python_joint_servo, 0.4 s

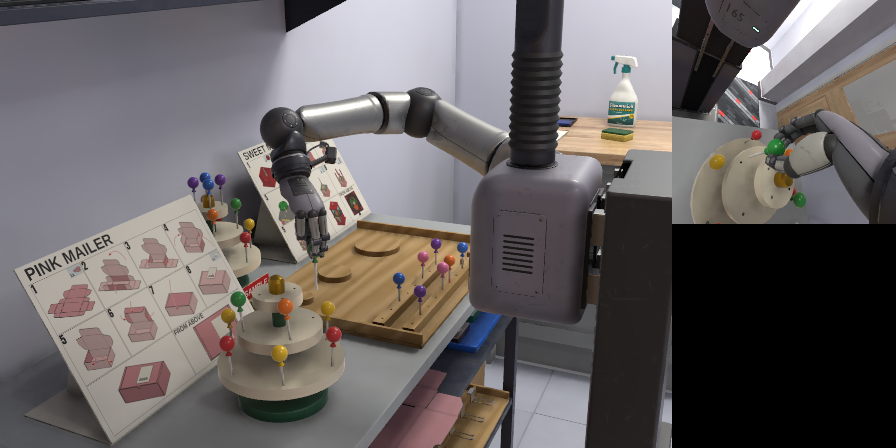R joints 109 30 83 96 -38 -80 -74, 380 39 254, 0 0 -100, -73 68 0, 18, tips 12 25 104, 20 56 105, 5 54 105, -8 36 47. Torso joints 826. Base. Camera -163 1025 676, 43 -84 -32, -90 -44 -3
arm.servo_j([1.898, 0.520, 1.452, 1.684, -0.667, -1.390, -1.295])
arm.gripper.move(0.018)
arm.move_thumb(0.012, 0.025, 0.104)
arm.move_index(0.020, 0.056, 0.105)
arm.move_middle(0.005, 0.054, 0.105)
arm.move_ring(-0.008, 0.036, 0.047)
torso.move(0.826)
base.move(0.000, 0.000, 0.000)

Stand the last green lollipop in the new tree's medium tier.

arm.servo_j([1.888, 0.496, 1.443, 1.664, -0.678, -1.377, -1.306])
arm.gripper.move(0.003)
arm.move_thumb(0.014, 0.044, 0.098)
arm.move_index(0.019, 0.047, 0.103)
arm.move_middle(0.004, 0.045, 0.102)
arm.move_ring(-0.008, 0.035, 0.048)
